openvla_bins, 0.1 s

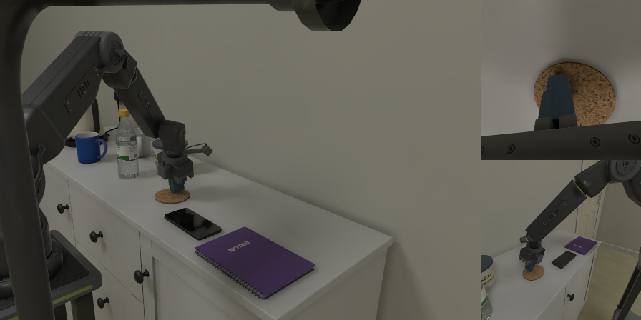R -182 77 1136, -4 82 57, 69 43 -58, 0. Camera 464, 3 -95 -32

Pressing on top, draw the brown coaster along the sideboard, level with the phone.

125 129 125 128 128 128 0
